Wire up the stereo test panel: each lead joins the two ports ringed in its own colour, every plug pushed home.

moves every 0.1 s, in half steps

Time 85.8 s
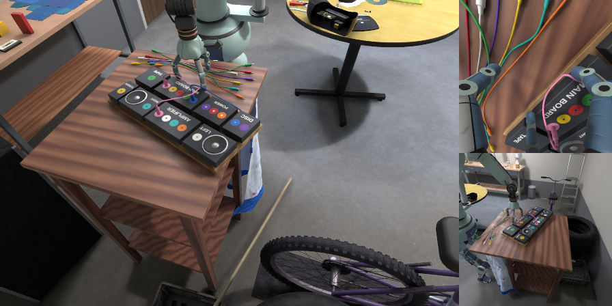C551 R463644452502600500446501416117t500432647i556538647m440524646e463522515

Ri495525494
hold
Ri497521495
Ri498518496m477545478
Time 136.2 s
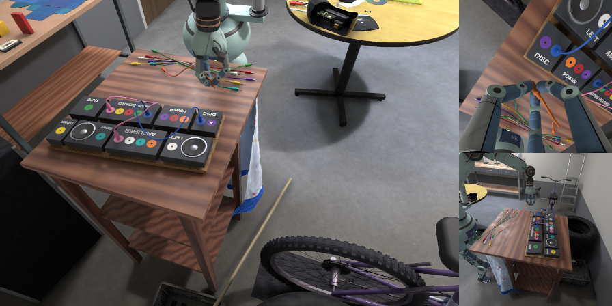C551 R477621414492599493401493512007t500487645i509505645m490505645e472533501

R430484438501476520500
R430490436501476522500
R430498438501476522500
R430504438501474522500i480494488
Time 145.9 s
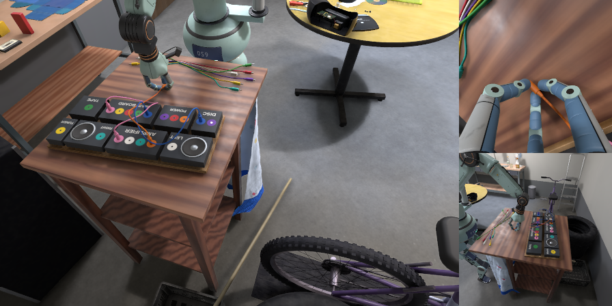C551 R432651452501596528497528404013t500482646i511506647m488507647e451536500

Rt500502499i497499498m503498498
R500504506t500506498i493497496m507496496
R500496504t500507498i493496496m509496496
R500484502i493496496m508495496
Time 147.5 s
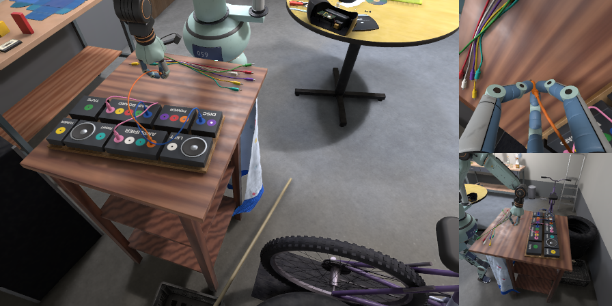C551 R433638451501598522481522404006t500487645i509504645m491505646e453529507

R523452453483540511500t500514492i479490485m522489484
R528458442483540511500
R534466432483542513500
R539474424481542513500
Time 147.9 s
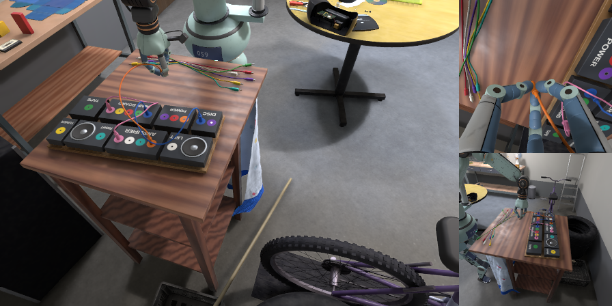C551 R437629440497599511455509411006t500487645i509504645m491505645e457527508

R541480420481542511500
R543486418481542511500
R543496418481542513500
R541504422481540513500
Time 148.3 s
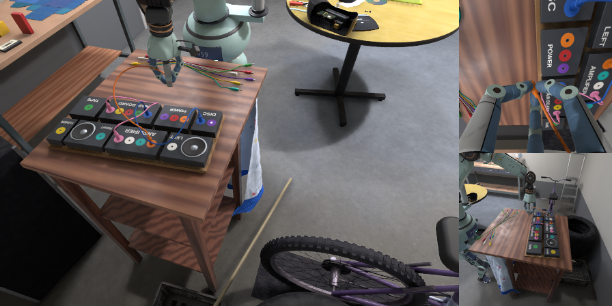C551 R446625422490599500429492430006t500487645i509504645m491505645e462532502

R538510428483540511500
R534518438483538511500
R527528450485530509500
R523534457488524507500i478491485
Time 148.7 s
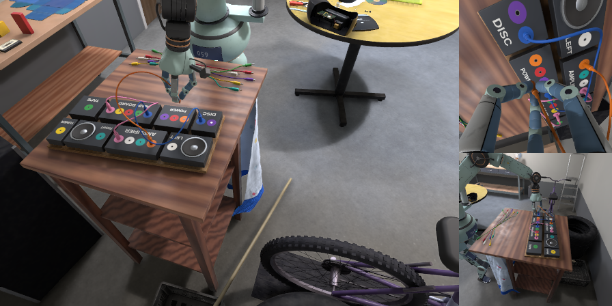C551 R455629406479597492412478458006t500487645i509504645m491505645e467541494

R516536471492514504500
R507534484
R502518494
R500506500
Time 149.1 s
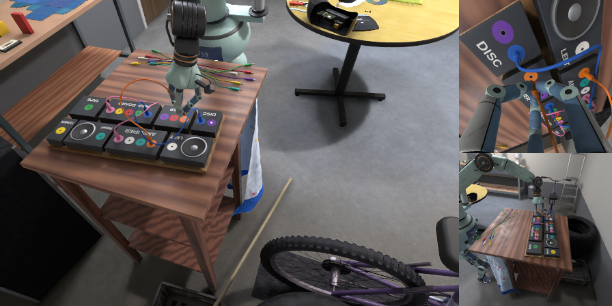C551 R457635401477597490410475464006t500487644i508504645m491505645e469546490

hold
hold
hold
hold
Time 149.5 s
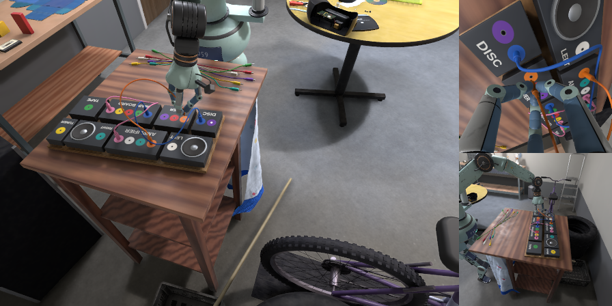C551 R457635402477597490410475464006t500487644i508504645m491505645e469545490

R502508498497500510500
R504514496493500518500i478491485m523490484
R504514498495500512500
R500510500
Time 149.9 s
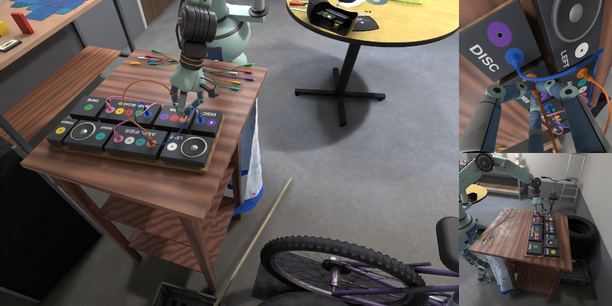C551 R457637401470594487412467465005t500487644i508504645m491505645e471546490

R498510502
R500508500
hold
R500504500
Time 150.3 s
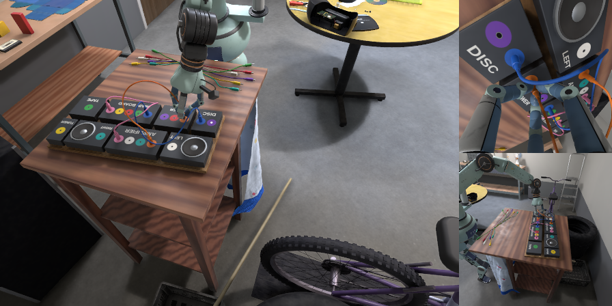C551 R457639401469594487412467465005t500488644i508505645m491505645e471546489

hold
hold
R500508500
R500514500
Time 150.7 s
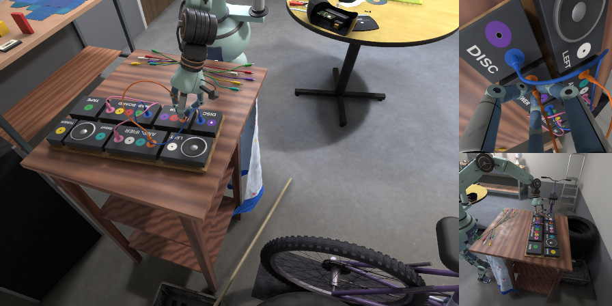C551 R457639401469594487412466465005t500488644i508505645m492506645e471546489

R500516500
R500518500t500512494i477491485
R500522500
R500524500
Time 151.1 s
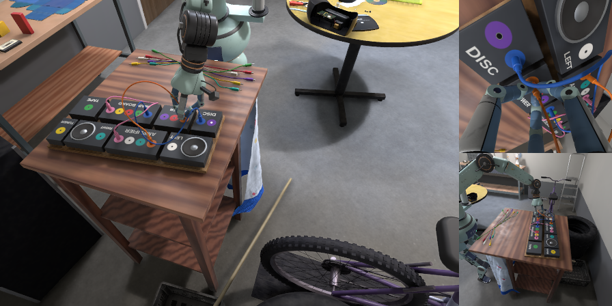C551 R457640401469594487413466465005t500489644i508506645m492507645e471547489

R498522500502502502500
hold
Rt500510495i479488485m522486484
hold
R498512498t500508496i484490489m517489488
R500506498t500503499i494497497m506496497
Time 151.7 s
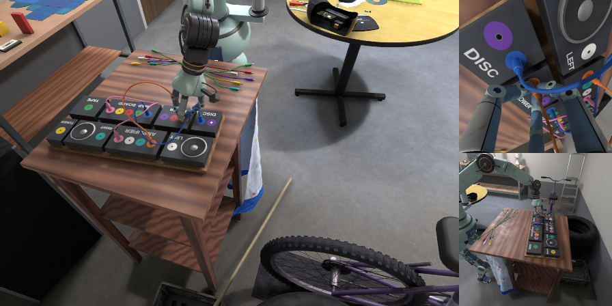C551 R457641401468594487413466466005t500489643i507507645m492507645e471547488

R500502500t500499500i501501500m499501500
R500502500t500497500i502502500m498502500
R500498500500498500500t500496500i503502500m497502500
R500472502504492498500
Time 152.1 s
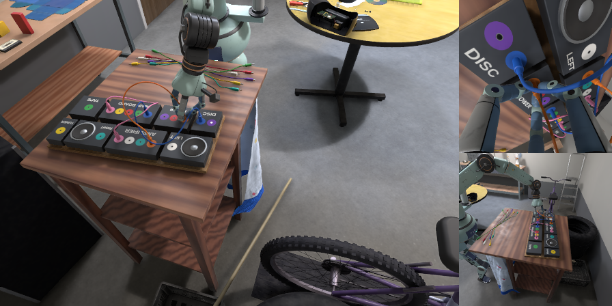C551 R457641401468594488413466465012t500486644i510509646m490509646e471547489

R500440504508486498500i504502500m496502500
R499414510510480499500t500499501i505501500m495501500
R497410514512476499500t500497502i505501501m495500501
R497440510508484498500t500497502i504500501
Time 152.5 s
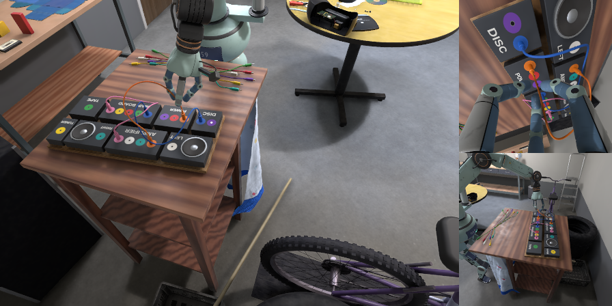C551 R457624403471595490418470451019t500483645i515510646m485510646e470541493

Rt500497502
Rt500498501m499500500
R500502500i501500500
hold
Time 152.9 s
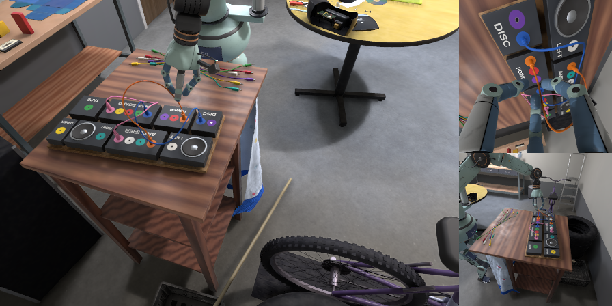C551 R457622404472595490419471448023t500480647i517510646m483510646e470540494

R500496502t500501500i500499500
R495480512t500504498i495497498m505497498
R488462527502496500500t500501500i500499500m500499500
R477460551510482501500t500504499i495497498m505497498
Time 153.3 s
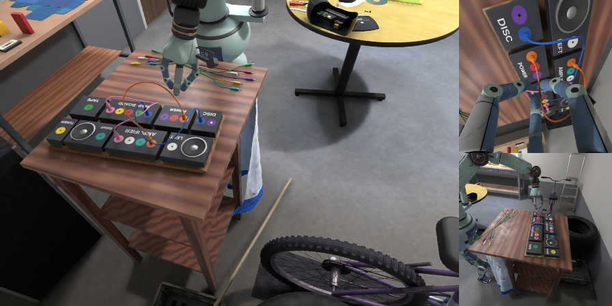C551 R456618407472595491420471447018t500482646i515508645m485509645e470537497

R469468574518470499500t500508497i490495495m509495495
R465482586522460497500t500499501i501501501m499501501
R462490590524456497500
R460498590522458497500
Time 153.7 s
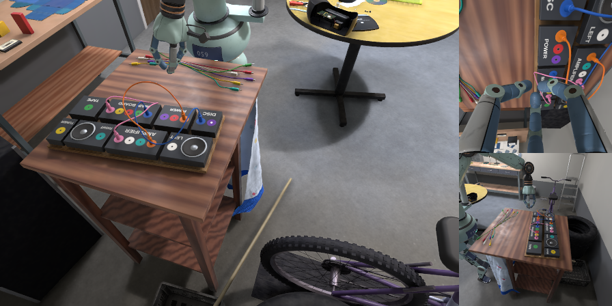C551 R448613425474597497438481424015t500484646i513508645m487508645e466526509

R460504590522460499500
R462506590522462499500
R462510592520464499500
R462512592520466499500
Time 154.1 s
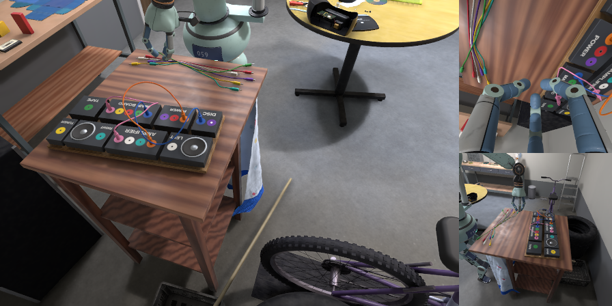C551 R440615445475597504463495407020t500482647i515509646m485509646e463518522

R462514590520466499500
R463516588520466497500
R463518588520466497500
R462522590518466499500
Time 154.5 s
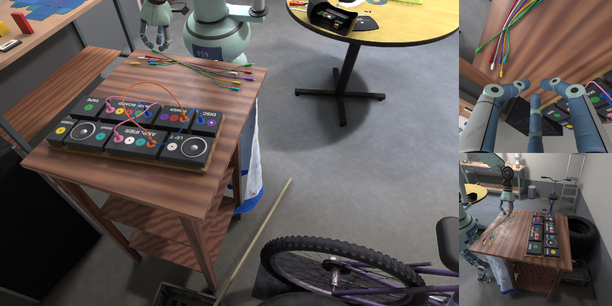C551 R433618463475596510486507401020t500482647i515509646m485509646e462514532

R465524588518466499500
R465524588520466499500
R465526584520466499500
R465530584520464499500
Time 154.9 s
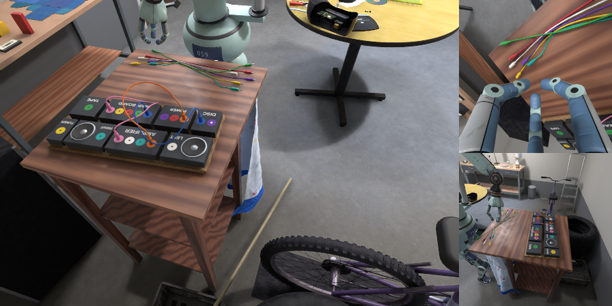C551 R424624485472594517516522404020t500482647i515509646m484509646e462511540

R465532584520462499500
R467536584522460499500
R467540582524458499500
R472542572524454499500
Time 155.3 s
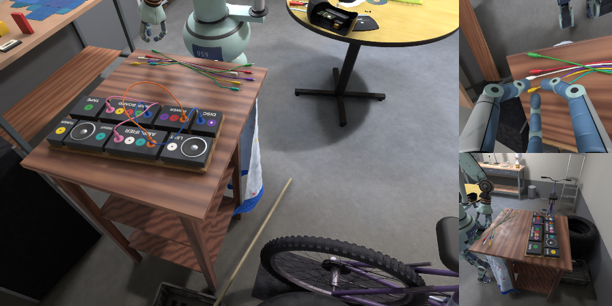C551 R416632504467591523544537418020t500482647i515509646m484509646e462510543

R474544563524452499500
R481542547524456499500
R488536529520464499500
R495530516516472499500
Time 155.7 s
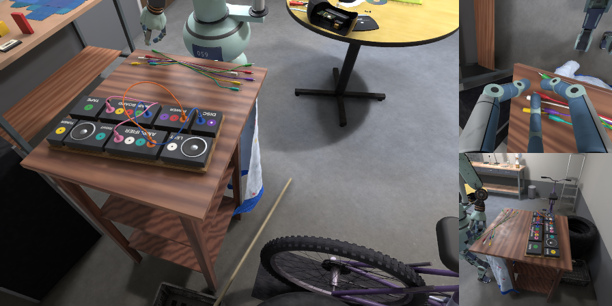C551 R411641515460588526568548444020t500482647i515509646m484509646e459512538

R498524508512478499500
R500512502506488500500
R500504500502496500500
hold
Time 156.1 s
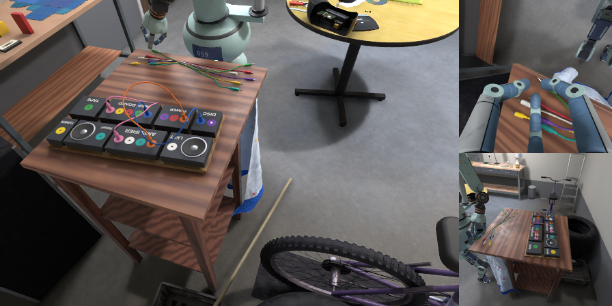C551 R411644516457586527573551455020t500482647i515509646m484509646e458513535

hold
R500506500500502500500
R500514502498504500500
R500516502498504500500
